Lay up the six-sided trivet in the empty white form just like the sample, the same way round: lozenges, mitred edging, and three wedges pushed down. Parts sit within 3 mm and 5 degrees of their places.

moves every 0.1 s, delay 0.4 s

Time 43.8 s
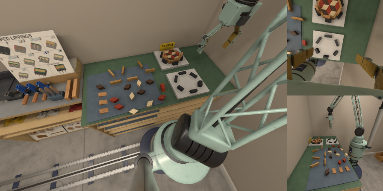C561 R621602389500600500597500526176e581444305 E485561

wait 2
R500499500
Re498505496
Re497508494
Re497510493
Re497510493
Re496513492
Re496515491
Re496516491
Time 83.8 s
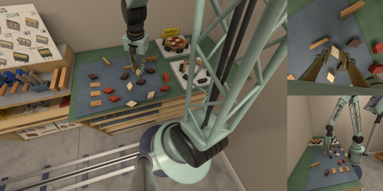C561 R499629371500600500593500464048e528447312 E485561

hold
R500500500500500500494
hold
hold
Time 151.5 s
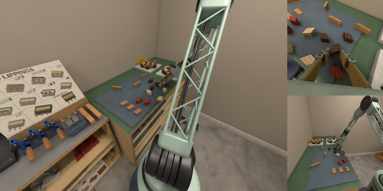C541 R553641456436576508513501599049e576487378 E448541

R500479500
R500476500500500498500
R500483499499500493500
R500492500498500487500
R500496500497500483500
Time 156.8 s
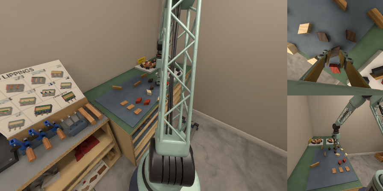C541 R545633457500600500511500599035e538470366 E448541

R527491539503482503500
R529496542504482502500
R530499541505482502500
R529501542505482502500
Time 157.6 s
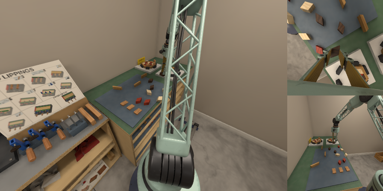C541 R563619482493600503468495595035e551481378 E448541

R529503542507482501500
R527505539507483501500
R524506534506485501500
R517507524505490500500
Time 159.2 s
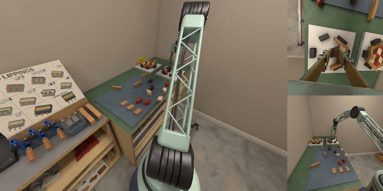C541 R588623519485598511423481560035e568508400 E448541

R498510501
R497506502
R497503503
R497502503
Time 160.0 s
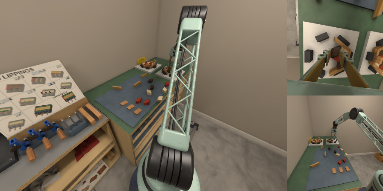C541 R586632520485598512423481560035e568511402 E448541

hold
hold
hold
hold
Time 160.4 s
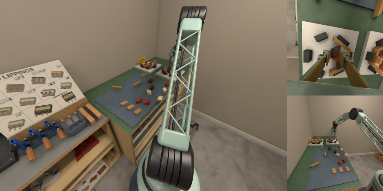C541 R586632520485598512423481560035e568511402 E448541

hold
R499500500
R497500501
R495500503
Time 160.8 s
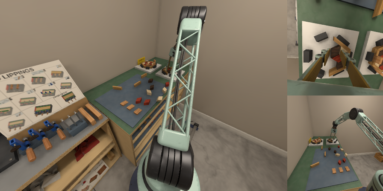C541 R586632520485598512423481560047e568511402 E448541

R495501506
R497501506
hold
hold
hold
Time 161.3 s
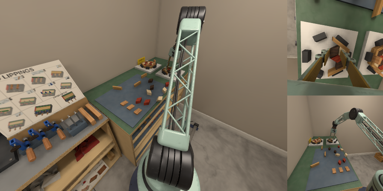C541 R584632522485598512423481560047e567512403 E448541

R501498499
R502496497
R502492497
R501488498
R498484493499500500500
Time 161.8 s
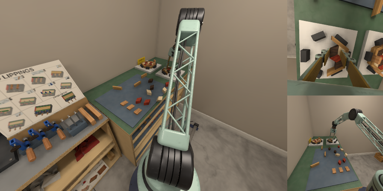C541 R584633522485598512423481560047e567512404 E448541

R495483483
R491487469499500498500
R488493457498499498500
R485497452497499498500
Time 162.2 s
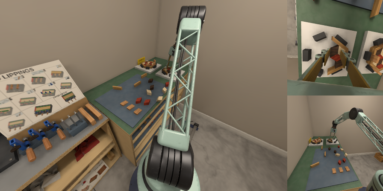C541 R584629521485598512423481560047e567509401 E448541

R486498451496500497500
R484498450496500497500
R485499450496499498500
R485500450496499498500
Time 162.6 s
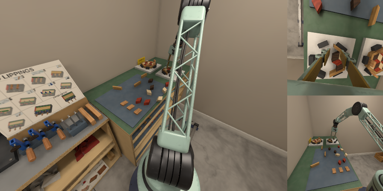C541 R580624506487599511422483560047e562493389 E448541

R485500451495500498500
R485499451495500498500
R486500451495499498500
R485500451495499498500
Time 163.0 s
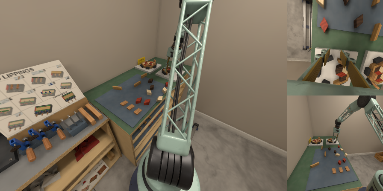C541 R574624484491599510421487560047e556479375 E448541

R485500451495500498500
R485501451496500498500
R485502452496499498500
R486503456495499498500
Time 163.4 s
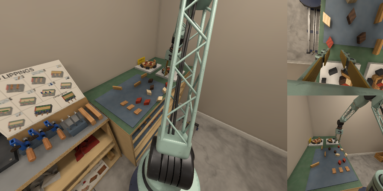C541 R568624462495600506421492560047e551469362 E448541

R489504462496500498500
R492506474496500499500
R496506485
R499505495
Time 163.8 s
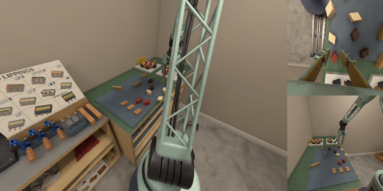C541 R561625441498600504420496560047e546461350 E448541

hold
R500500501499500500500
hold
hold
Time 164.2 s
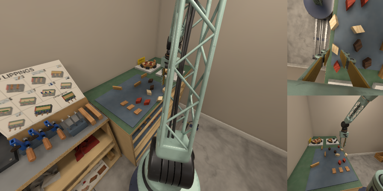C541 R559627430500600501420499560047e544459347 E448541

R500500500
hold
hold
R499504501
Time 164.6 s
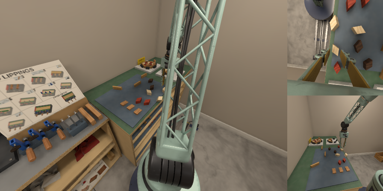C541 R559627430500600500420500560047e544460347 E448541

R499509502
R499515502
R500517500
R500516500
R500513499
R500508500
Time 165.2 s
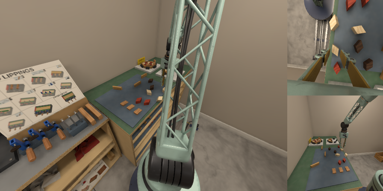C541 R558630431500600500420500560047e545461350 E448541

R500505501
hold
hold
R500499499500500500483
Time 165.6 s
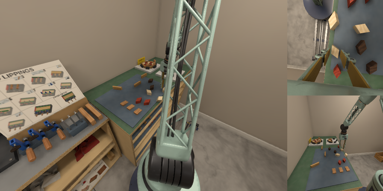C541 R558637431500600500420500560047e545463354 E448541

hold
R500500500
hold
hold
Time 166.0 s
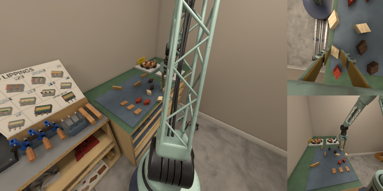C541 R558637431500600500420500560047e545463354 E448541

hold
R500501500500500500494
hold
hold
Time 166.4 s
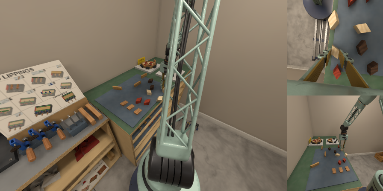C541 R558637431500600500420500560035e545463354 E448541

R500494500
R500486500
R500477500
R501471503
R506470516500500501500
R513475531501500502500
R518484543
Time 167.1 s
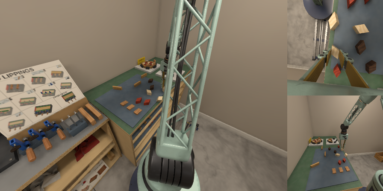C541 R558629431500600501420500560035e545461350 E448541

R520491549501500502500
R520498553503501502500
R521500552504501502500
R521501552504500502500
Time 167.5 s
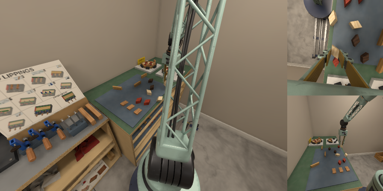C541 R563620443498600501420498560035e547462352 E448541

R521501553504500502500
R521501553504500502500
R521502553505501502500
R521502552
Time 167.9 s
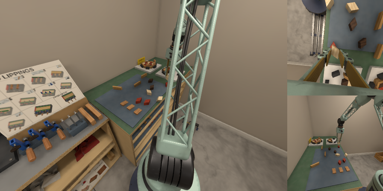C541 R573619468494600502421494560035e553472366 E448541

R521502552505500501500
R521502553505500502500
R522502553505501502500
R521503553504501502500
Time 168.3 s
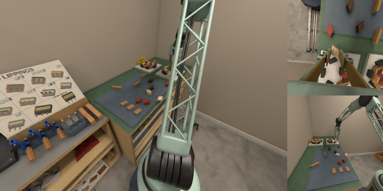C541 R582618491491599505421490561035e560485381 E448541

R520504552504500502500
R519506549504500502500
R517506543505501502500
R513507531
